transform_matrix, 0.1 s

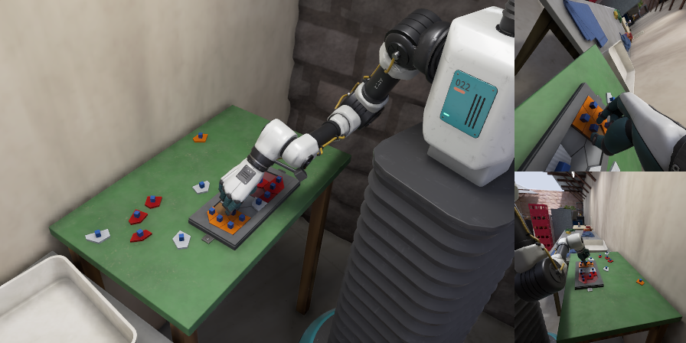R 358 -352 902, 12 -31 -94, 95 30 2, 9, tips 15 29 124, 16 63 126, 6 45 66, -10 42 59, -22 41 53. Base. Camera 825 344 1726, -47 -61 -64, -81 59 3
matrix: -0.273 0.955 0.116 0.358 0.905 0.296 -0.306 -0.352 -0.327 0.021 -0.945 0.902; gripper: 0.009; thumb: 0.015 0.029 0.124; index: 0.016 0.063 0.126; middle: 0.006 0.045 0.066; ring: -0.010 0.042 0.059; little: -0.022 0.041 0.053
base: 0.000 0.000 0.000

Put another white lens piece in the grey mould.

matrix: -0.229 0.968 0.099 0.366 0.924 0.248 -0.292 -0.352 -0.308 0.024 -0.951 0.916; gripper: 0.012; thumb: 0.015 0.028 0.124; index: 0.015 0.065 0.126; middle: 0.006 0.044 0.070; ring: -0.010 0.041 0.063; little: -0.022 0.039 0.058
